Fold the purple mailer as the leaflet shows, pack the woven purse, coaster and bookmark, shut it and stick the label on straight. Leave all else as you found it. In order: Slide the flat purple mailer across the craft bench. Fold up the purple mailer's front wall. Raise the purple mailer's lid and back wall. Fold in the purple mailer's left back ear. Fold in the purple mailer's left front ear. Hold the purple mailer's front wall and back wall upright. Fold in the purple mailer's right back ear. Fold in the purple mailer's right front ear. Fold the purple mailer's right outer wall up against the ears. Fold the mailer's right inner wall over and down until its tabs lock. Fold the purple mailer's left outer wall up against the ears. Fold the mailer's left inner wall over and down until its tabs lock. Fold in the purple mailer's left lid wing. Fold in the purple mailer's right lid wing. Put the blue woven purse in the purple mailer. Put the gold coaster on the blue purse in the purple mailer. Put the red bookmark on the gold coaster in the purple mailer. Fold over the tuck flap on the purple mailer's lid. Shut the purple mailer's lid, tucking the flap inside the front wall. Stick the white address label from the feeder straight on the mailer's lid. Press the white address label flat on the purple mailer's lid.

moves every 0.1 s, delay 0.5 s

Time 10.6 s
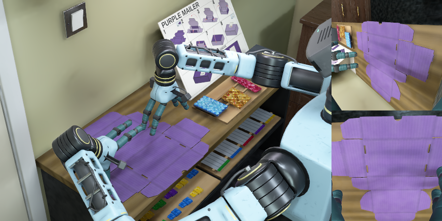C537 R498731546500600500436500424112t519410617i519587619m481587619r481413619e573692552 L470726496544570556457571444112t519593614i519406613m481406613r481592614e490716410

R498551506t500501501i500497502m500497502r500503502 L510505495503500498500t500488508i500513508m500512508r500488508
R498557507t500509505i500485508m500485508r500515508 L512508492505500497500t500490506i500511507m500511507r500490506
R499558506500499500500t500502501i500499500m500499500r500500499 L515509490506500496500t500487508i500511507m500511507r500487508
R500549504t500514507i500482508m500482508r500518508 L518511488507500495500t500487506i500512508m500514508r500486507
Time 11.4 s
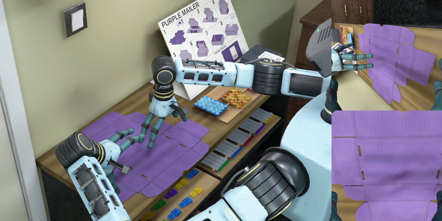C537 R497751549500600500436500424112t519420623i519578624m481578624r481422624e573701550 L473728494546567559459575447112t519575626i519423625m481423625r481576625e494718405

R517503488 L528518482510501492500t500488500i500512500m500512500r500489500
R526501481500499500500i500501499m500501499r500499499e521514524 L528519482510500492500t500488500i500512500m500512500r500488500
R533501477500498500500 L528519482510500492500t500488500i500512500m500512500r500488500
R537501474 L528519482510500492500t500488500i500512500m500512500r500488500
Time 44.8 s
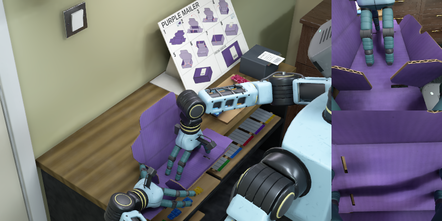C537 R517765534500600500437500422112t518422624i519578623m481579624r481422623e588715560 L501761509557531576578508439112t518588618i519404611m481415620r481585620e517743407

L497497503498500498500t500496502m500502501r500498501
L498497502498500498500t500496502i500503502m500502501
L499497502498500498500t500495503i500504503m500503501r500498501
L499497502498500498500t500494503i500506504m500504502r500496502
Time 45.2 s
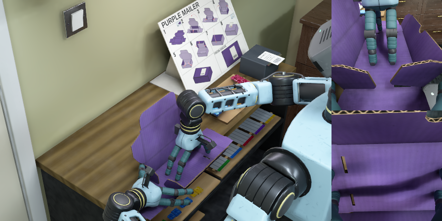C537 R517765534500600500437500422112t518422624i519578623m481579624r481422623e588715560 L499760510557531576579507439112t518582621i519410616m481417622r481583622e516743408

hold
L500498501499500498500t501493503i500508504m500505502r500494502
Lt501492504i500509505m500507502r500493502
L501499501499500499500m500506502r500494502
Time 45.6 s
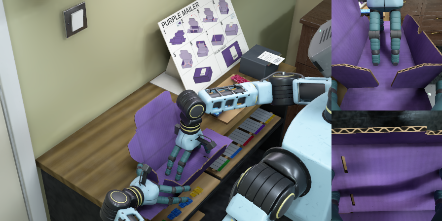C537 R517765534500600500437500422112t518422624i519578623m481579624r481422623e588715560 L498759510558531575579503438112t518579623i519412618m481419623r481581623e515742409

Li500507504
hold
hold
hold
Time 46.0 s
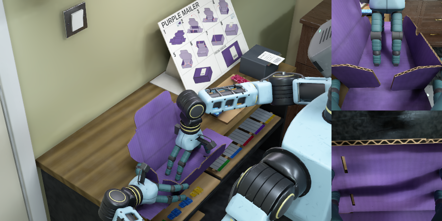C537 R517765534500600500437500422112t518422624i519578623m481579624r481422623e588715560 L498759510558531575579501438112t518574625i519417620m481425625r481575625e514742410

L501500501
L501500500
L500500499500500499500
L500501499t500497502i500506504m500502501r500498501
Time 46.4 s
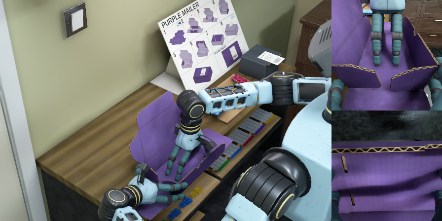C537 R517765534500600500437500422112t518422624i519578623m481579624r481422623e588715560 L498759510559531575579501438112t518572627i519419621m481428626r481572626e514742410

L499501499
Lt500497502i500506504
L500500500500500500500t500496502i500507504m500502502r500498501
Lr500498501
Lt500495502m500503501r500497501
Lt500493503i500509505m500505503r500495503
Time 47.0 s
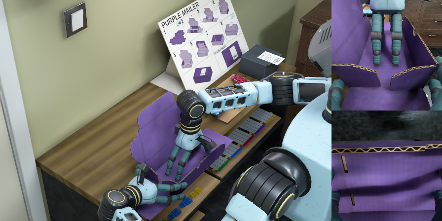C537 R517765534500600500437500422112t518422624i519578623m481579624r481422623e588715560 L497759510559530575579500438112t519571628i519420622m481428626r481571627e514742410

Lt500492503i500510505m500506503r500494503
Lt500486505i500517509m500518507r500486506
Lt500487504i500517508m500519507r500485506
Li500516507m500521506r500484505
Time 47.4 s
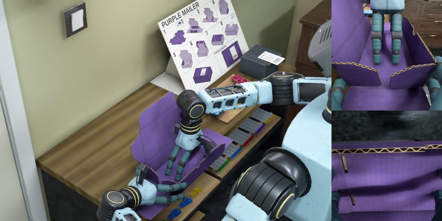C537 R517765534500600500437500422112t518422624i519578623m481579624r481422623e588715560 L497759509559530575579500438112t518569628i519422624m481430628r481570628e514742410

Lt500489503i500513505m500524506r500482505
Lt500489503i500512504m500526506r500480505
R502503500 Lt500488503i500513504m500528506r500478505
R504495499500499500500 L502502503t500487503i500514504m500529506r500475505
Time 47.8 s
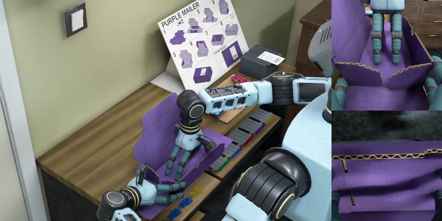C537 R517765534500600500437500422112t518422624i519578623m481579624r481422623e588715560 L497759509559530575579500438112t518564631i519429628m481434630r481564631e514742409

R504485498t500506503i500491505m500490505r500510506 Lt500486503i500515505m500531506r500473505
R504476498t501513506i500480509m500479509r500521509 L503502503t500485503i500516504m500533505r500470505
R503469499500499500500t501519507i500470510m500469510r500531510 Li500517505m500535505r500469505
R502467499t500519506i500469507m500469507r500531507 Lt500485503i500518505m500538505r500467504
R501468500t500501502i500502500m500501500r500499500 Lt500484503i500519505m500540505r500465504
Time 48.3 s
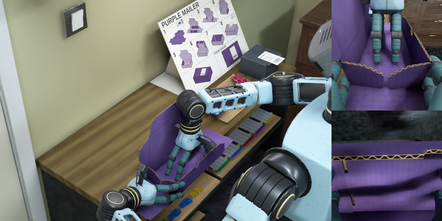C537 R517765534500600500437500422112t518422624i519578624m481578624r481422623e588715561 L497759509559530575579501438112t518563631i519433630m481435631r481563632e514742409

R501470500t500507499i500500497m500499497r500501497e495484503 Lt500483503i500521505r500463504
R502475501t500509499i500498497m500499497r500501497e497483505 Lt500482504i500522506m500541505r500462504
R503480503499500501500t500510499i500494498m500495498r500506498e501484508 Li500523506m500544505r500460504
R505485507496500503500t500511500i500490499m500491499r500509499e509490512 Lt500481504i500524506m500545505r500458504
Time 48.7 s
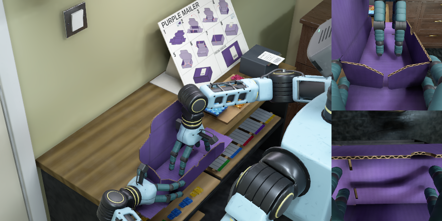C537 R518757533500600500438500422104t519437630i519557633m481557633r481444633e588712562 L497759510559530575579501438112t519562631i519433630m481435631r481563632e514742409

R509488511491500506500t500512500i500489500m500490500r500510500
R510492512491500507500t500512500i500488500m500489500r500511500
Rt500512500i500488500m500489500r500512500
Rt500512500i500488500m500489500r500511500
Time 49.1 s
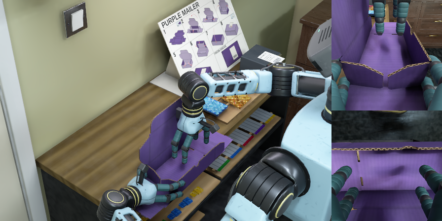C537 R518747533500600500438500421087t519448631i519551632m481550632r481450632e587706564 L497759510559530575579501438112t519561631i519433630m481435631r481562632e514742409

Rt500512500i500488500m500488500r500512500 Lt499483503i500524506m500546504r500459503
Rt500512500i500488500m500488500r500512500
Rt500512500i500488500m500487500r500513500 L501500500500500500500
Rt500512500i500487500m500487500r500513500
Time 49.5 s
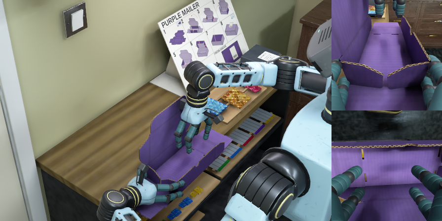C537 R520743536493599492439490422062t519461631i519539631m481540632r481461631e593706569 L497759510559530575579501438112t519561631i519433630m481434631r481562633e514742409

Rt500504499i500493498m500493498r500507498
R501499500t500512495i500482493m500482493r500518493
Rt500518492i500473487m500473487r500527487
Rt500519492i500474487m500473487r500526487
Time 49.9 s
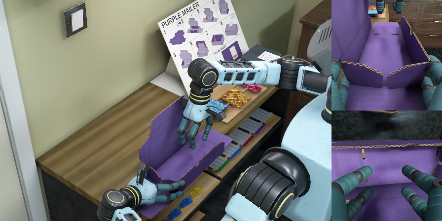C537 R520743537492599491439488422035t519475631i519526631m481527632r481474632e594707569 L497759510559530575579501438112t519561631i519433630m481434631r481562633e514742409

Rt500495504i500508505m500507505r500493505
R501500500499500501500t500494503i500506504m500505503r500495503 L502502500
R504498505495500503500t500493503i500510505m500509504r500491504 L502502500501500499500
R510496514489500508500
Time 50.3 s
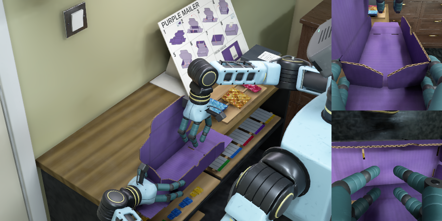C537 R520743537493599491439488422008t519487629i519511628m481512628r481489628e594706569 L497759510559530575579501438112t518561631i519433630m481434631r481562633e514742409

R517494524484500512500m500503502r500496502 L502502500
R521494530480500515500i500502501m500501501
R521495532480500516500
R520496532481500515500
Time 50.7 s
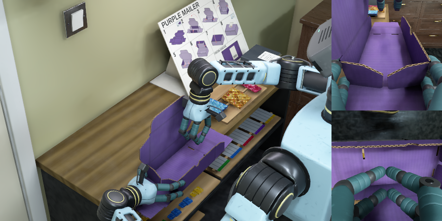C537 R520743537492599490439487422005t519488630i519509629m481510629r481491629e595707569 L497759510559530575579501438112t518561631i519433630m481434631r481562633e514742409

R517499531483500513500t500504501i500495500m500495500r500505500
R514502531486500511500i500494500
R507511534489500510500m500495500r500506500
R500522539492500509500t500506500i500494500m500495500r500506500
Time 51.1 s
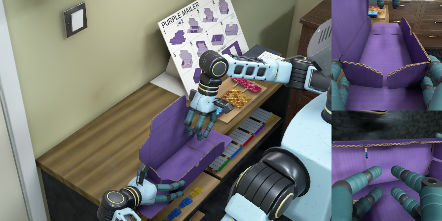C537 R525741544478594472442465426012t519486631i519514631m481514631r481486631e611712575 L497759510559529575579501438112t518561631i519433630m481434631r481562633e514742409

R494529540494500508500t500506500i500494500m500495500r500506500
R492530535496500506500t500504500i500497500m500497500r500502500
R493523525498500504500t500506497i500491496m500491496r500509496
R496514514t500508497i500488495m500488495r500512495
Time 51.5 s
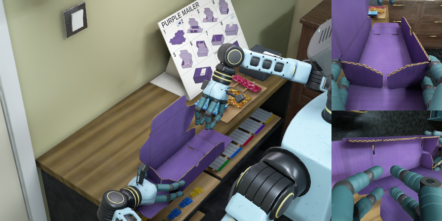C537 R530741555465582455450443435006t519489631i519510631m481511631r481489631e624716576 L497759510559529575579501438112t518561631i519433630m481434631r481562633e514742409

Rt500504498i500493497m500493497r500507497
hold
hold
hold
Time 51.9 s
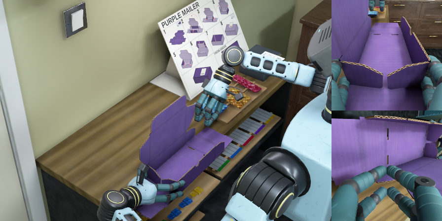C537 R528750567458575449455434440000t519493632i519507632m481507632r481493632e624719575 L497759510559529575579501438112t518561631i519433630m481434631r481562633e514742409

Ri500494497m500494497r500506497
Rt500503498
R500499499m500495497r500505497
Rm500495498
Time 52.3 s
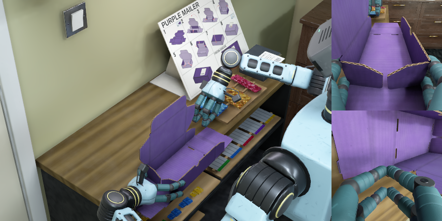C537 R527752570457574449456433440000t519494631i519506632m481506631r481494631e624719575 L497759510559529575579501438112t518561631i519433630m481434631r481562633e514742409

R500499499500500501500i500495498
Rt500503499m500495498r500505498
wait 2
R495512495i500496498
R490523490
R492524484t500503499
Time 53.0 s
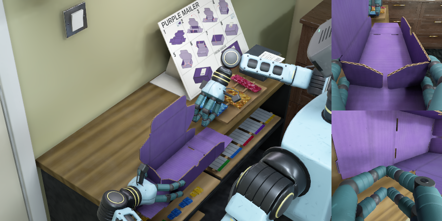C537 R527752570456574449456433440000t519493631i519506631m481507631r481494631e624719575 L497759510559529575579501438112t518561631i519433630m481434631r481562633e514742409

R498518481m500496498
R507510479t500502499
R513504478r500504498
R515502476e518501501
R513501475
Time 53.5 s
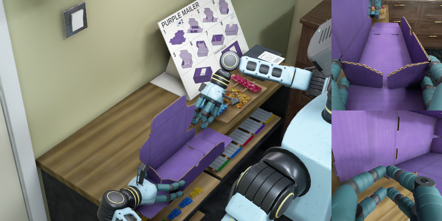C537 R525756568456574449456433440000t519493631i519506631m481507631r481494631e622722573 L497759510559529575579501438112t518561631i519433630m481434631r481562633e514742409

R507501473
R502499474i500496498
R503489486
R505477501
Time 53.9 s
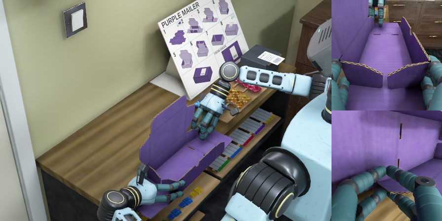C537 R527760561456574449456433440000t519493631i519506631m481506631r481494631e627724572 L497759510559529575579501438112t518561631i519433630m481434631r481562633e514742410

R506465509
R508462509500500499500m500497498r500504498
R521468502499500499500
R535481495498500498500
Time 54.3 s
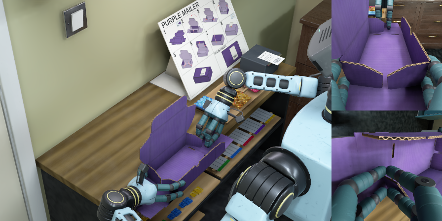C537 R529760552456574449456433440000t519493631i519506631m481506630r481493631e629724572 L497759510559529575578501438112t518561631i519433630m481434631r481562633e514742410

R541494490498500498500i500497498
R536506487498500498500t500502499
R523524489
R510537492499499499500
